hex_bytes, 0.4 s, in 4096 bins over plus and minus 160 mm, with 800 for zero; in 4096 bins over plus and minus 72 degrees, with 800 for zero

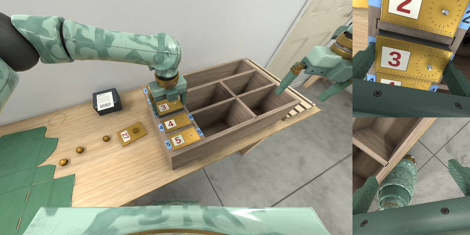R 372 263 276, -1 100 0, 98 1 -21, 110. L -26 370 312, 1 100 1, 92 -1 40, 98. Base. Head 0 54. Camera 547, 0 81 58, 100 0 0

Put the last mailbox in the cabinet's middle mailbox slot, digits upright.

8008008008008008000007D37F68138068028011F1800800800800800
